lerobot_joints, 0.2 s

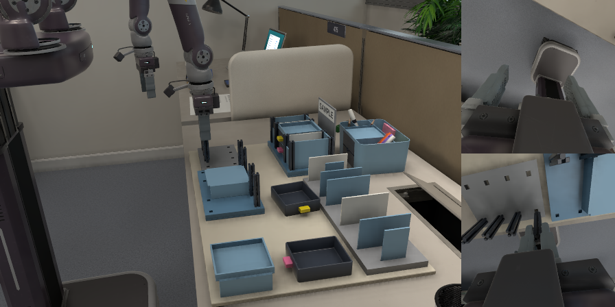R joints -14 53 26 87 0 13 17, 437 -93 122, 0 0 -100, -5 -100 0, 13. L joints 19 28 43 115 -1 -6 -9, 290 269 176, -1 0 -100, 17 -99 0, 94. Torso joints 840. Base. Camera 313 -1225 534, 16 91 -39, 98 -19 -5
{"right_j1.pos": -14.2, "right_j2.pos": 53.4, "right_j3.pos": 26.5, "right_j4.pos": 86.9, "right_j5.pos": -0.4, "right_j6.pos": 12.9, "right_j7.pos": 17.2, "right_grip.pos": 14, "left_j1.pos": 19.3, "left_j2.pos": 27.7, "left_j3.pos": 43.4, "left_j4.pos": 114.7, "left_j5.pos": -0.7, "left_j6.pos": -5.5, "left_j7.pos": -8.8, "left_grip.pos": 100, "t1.pos": 840.1, "forward.pos": 0.0, "left.pos": 0.0, "turn_left.pos": 0.0}

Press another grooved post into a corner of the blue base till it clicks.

{"right_j1.pos": -10.1, "right_j2.pos": 46.8, "right_j3.pos": 26.8, "right_j4.pos": 92.1, "right_j5.pos": -0.2, "right_j6.pos": 14.3, "right_j7.pos": 13.0, "right_grip.pos": 0, "left_j1.pos": 19.3, "left_j2.pos": 27.6, "left_j3.pos": 43.4, "left_j4.pos": 114.7, "left_j5.pos": -0.6, "left_j6.pos": -5.5, "left_j7.pos": -8.8, "left_grip.pos": 100, "t1.pos": 840.0, "forward.pos": 0.0, "left.pos": 0.0, "turn_left.pos": 0.0}
